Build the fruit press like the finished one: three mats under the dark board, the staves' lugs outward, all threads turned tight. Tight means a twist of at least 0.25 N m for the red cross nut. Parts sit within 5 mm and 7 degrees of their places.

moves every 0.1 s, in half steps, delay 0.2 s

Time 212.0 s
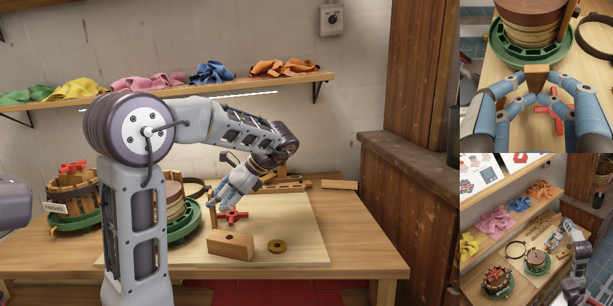C518 R480592419430570514516495599031t519477647i518523647m482508642r482492642e459520349

Rt500492500i500508500m500517504r500483504
Rt500496500i500505500m500516504r500484504
Ri500501500m500512503r500488503
Rt499501500
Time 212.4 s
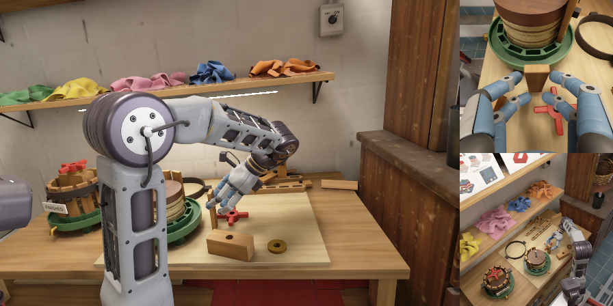C518 R480592419430570514516495599044t519469647i518530646m482522645r482478645e459520349

R500498500499500498500i500499500
R498492501494498489500m500502500r500498500
R498484501489496476500
R496476501486496463500
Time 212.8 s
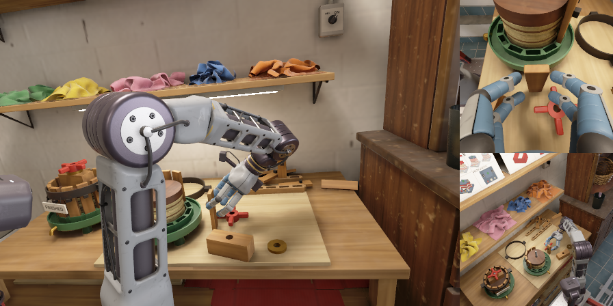C518 R480592419432572513515497599043t518470647i518529646m482528647r482472647e459519349

R496472501489498453500
R496472501491498449500
R496474501493500449500
R496476501496500455500
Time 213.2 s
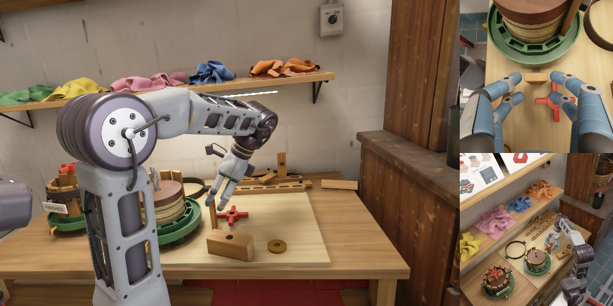C518 R480587419456590505513501599043t518470647i518529646m482529647r482471646e451519342

R496480501497500467500
R498490501498500481500
hold
hold
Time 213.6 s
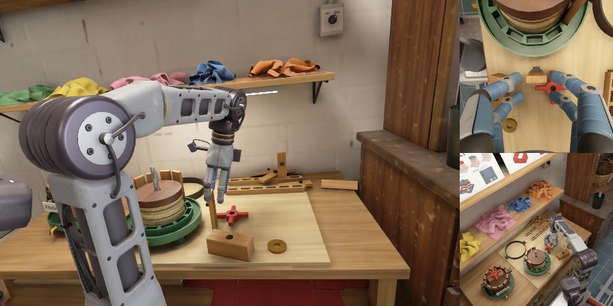C518 R480584419480598503513500599043t518470647i518529646m482529647r482471646e447519336

hold
R502502499500502500500
R503504498500504500500
hold
hold
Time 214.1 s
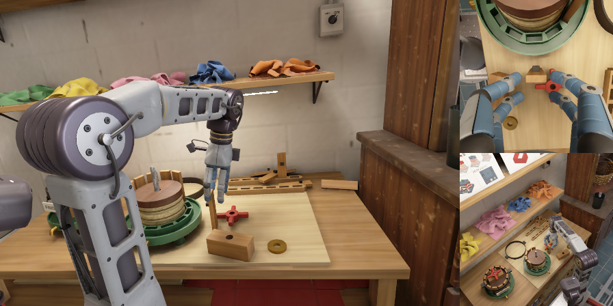C518 R481584419480598503514500599043t518470647i518529646m482529647r482471646e447519336

hold
Rt500503500i500497500m500497500r500503500
Rt500507500i500493500m500493500r500507500
Rt500510500i500490500m500490500r500510500
Rt500511500i500489500m500489500r500511500
Rt500501500i500498500m500498500r500502500
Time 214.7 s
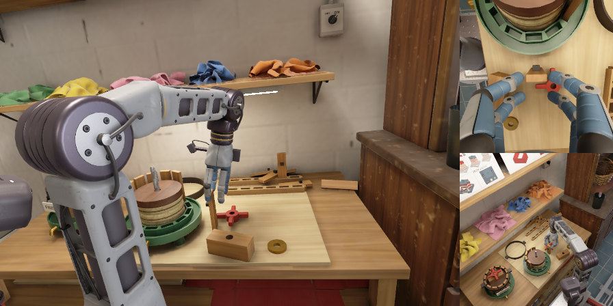C518 R481584419480598503515500599031t518477647i518524647m482523647r482477646e447519336

Rt500506497i500490496m500493497r500507497
Rt500512494i500481492m500486493r500514493
Rt500516493i500477490m500481491r500519491
Ri500479491m500486494r500513494
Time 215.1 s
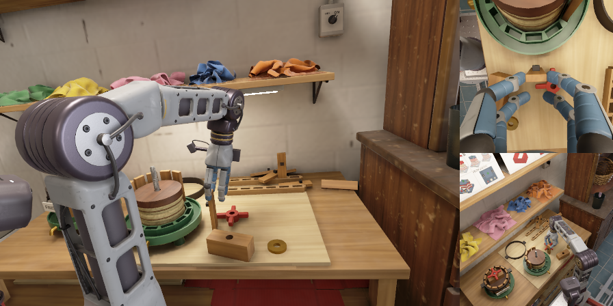C518 R481584419480598503515500599027t518478646i518521646m482514644r482486644e447519336

Rt501517494i500477491m500492497r500508497
R500490500m500493498r500507498
R500470500
R493454498498498497500
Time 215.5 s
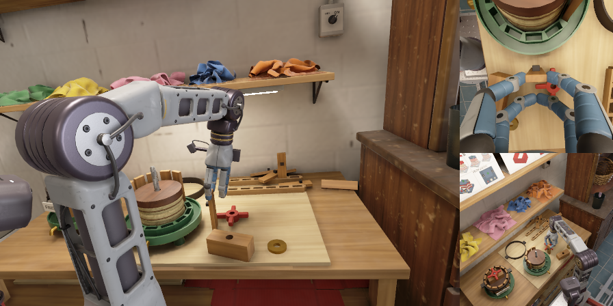C518 R481584419480598503515500599026t519479646i518521646m482506641r482494641e447519336

R480446490495492491500
R454446477491482485500
R426452461484470480500
R407460449482462484500
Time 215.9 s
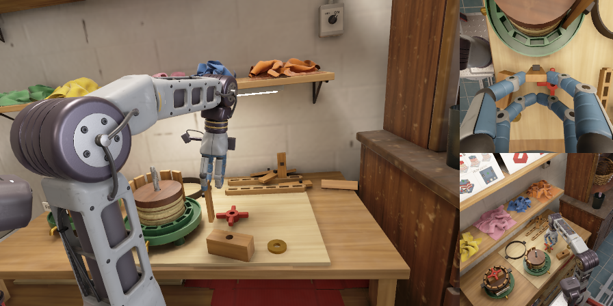C518 R477574417486599499509503600026t519479646i518521646m482506641r482494641e446519333

R401464445484460495500
R398468448485462507500
R396472457488464517500
R391480474497468522500
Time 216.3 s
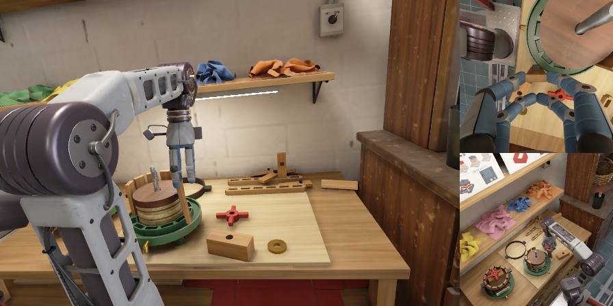C518 R458566406494599485483514598026t519479646i518521646m482506641r482494641e446520324

R387490495506474523500
R385502519513482520500
R390512538518488516500
R406516548520492512500t499517494i501477491
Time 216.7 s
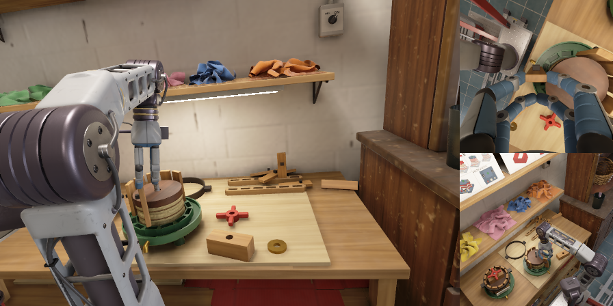C518 R435564404485598486463508593026t519479646i518521646m482506641r482494641e450520321

R429518545517496509500i501477491
R467516539513498507500i501477491
R509512531i501477491
R527508522i501477491
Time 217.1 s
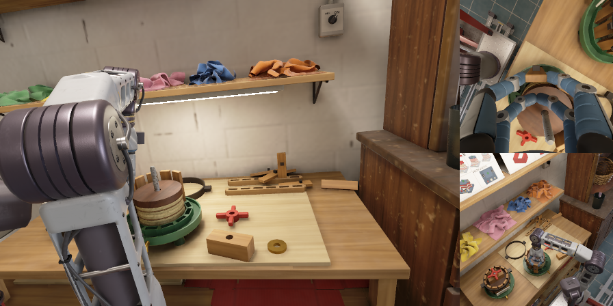C518 R421567412480598496459495591026t518479646i518521646m482506641r482494641e452520324

R520504510i501477491
Ri501477491
Ri501477491
Ri501477491
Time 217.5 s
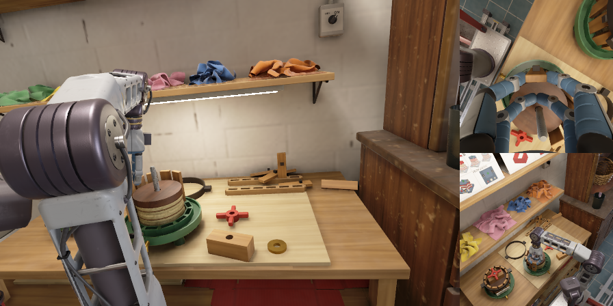C518 R424568415478598497459494591026t518479646i518521646m482506641r482494641e451519325

R501502502502502499500i501477491
R507506502500504497500i501477491
R507506502i501477491
R504504502499502498500i501477491
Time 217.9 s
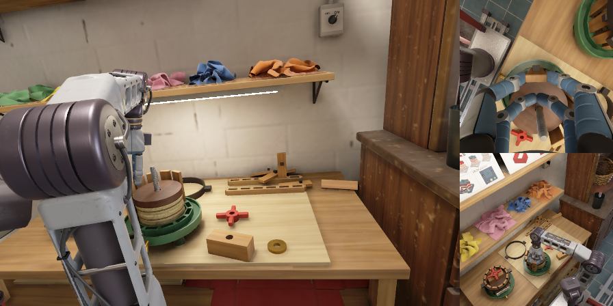C518 R425568415479598498460494591026t518479646i518521646m482506641r482494641e451520325

Ri501477491
R500504500i501477491
R500506500i501477491
R500506500i501477491
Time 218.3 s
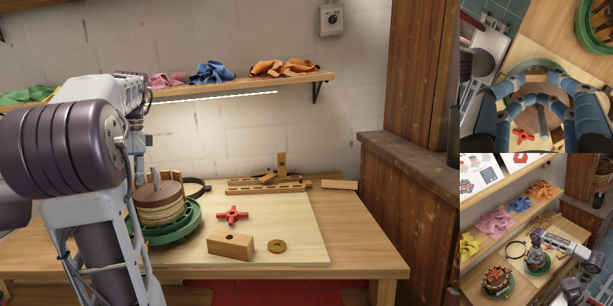C518 R425569416480598497461494592026t518479646i518521646m482506641r482494641e451519325

R500508500i501477491
R500512500i501477491
R500516500i501477491
R500516500i501477491
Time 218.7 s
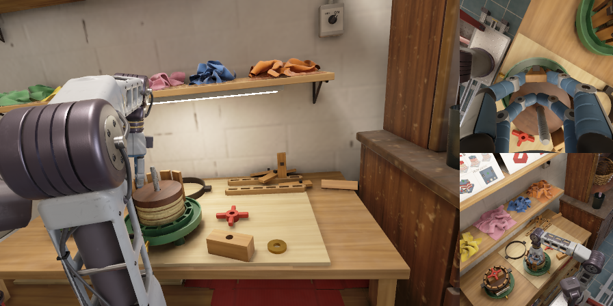C518 R425571416480598497461494592026t518479646i518521646m482506641r482494641e451520325

R500514503i501477491
Ri501477491
R500502500i501477491
Ri501477491
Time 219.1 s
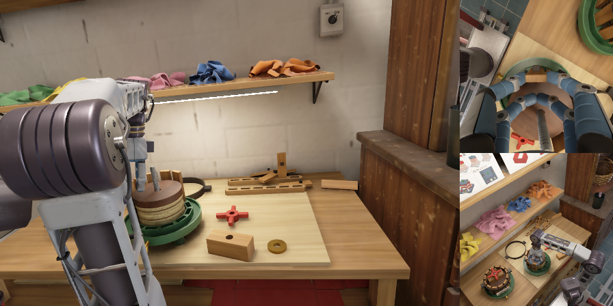C518 R425574416480598497461494592026t518479646i518521646m482506641r482494641e451519325

Ri501477491
Rt500509497i501488496m500496498r500504498
Rt500500499i500499500m500499500r500501500
Rt500499500i500501500m500501500r500499500
hold
Rt500499500i500501500m500501500r500499500
Rm500501500r500499500
Rt500496500i500504500m500505501r500495501
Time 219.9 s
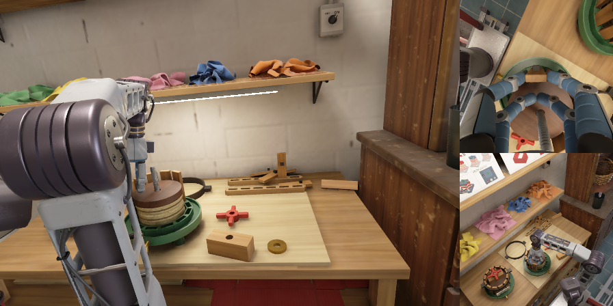C518 R425573416480598497461494592031t518477646i518523646m482507642r482492642e451520325

Rt500493500i500508500m500516503r500484503
Ri500507500m500518504r500483504
Rt500498500m500515503r500485503
Rm500509502r500491502
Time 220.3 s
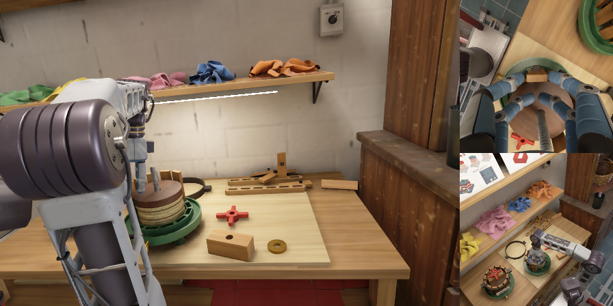C518 R425573416480598497461494592041t518472646i518528646m482516644r482484644e451520325

Ri500501500
R500486500
R502462499m500502500
R515448506500498497500r500499500
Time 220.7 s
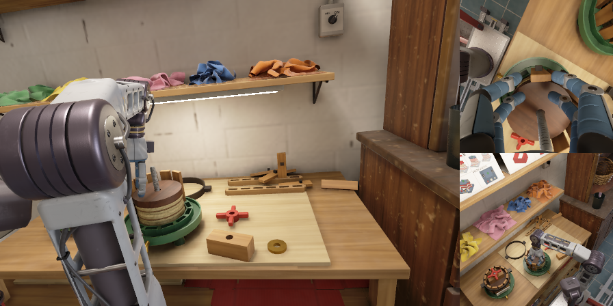C518 R425573416480598497461494592044t518471647i518531646m482528646r482472646e451520325

R536448520502494493500m500501500
R561464539506490488500i500499500
R582482553508488484500i500498500
R593498564508486481500
